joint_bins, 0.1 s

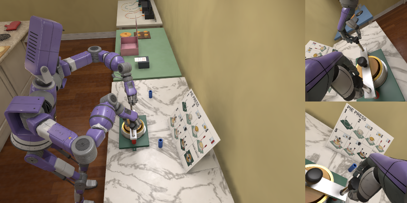R joints 103 42 -82 120 49 -92 83, 496 -104 1033, 0 0 -100, 99 -14 0, 34, tips 15 22 124, 22 71 125, 4 71 125, -13 65 122. L joints 108 50 -87 102 103 -57 -25, 492 104 1031, 0 1 -100, -31 95 1, 34, tips 15 -23 124, 21 -72 126, 3 -72 126, -12 -64 122. Torso joints 469. Base. Camera 534 -916 1920, 8 75 -66, 99 -11 -1

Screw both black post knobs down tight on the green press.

127 137 130 127 140 151 91 115 128 127 128 128 129 128 128 129 128 128 132 128 130 130 125 142 94 127 185 117 128 129 128 128 127 128 128 127 128 128 124 128 128 128 128 128
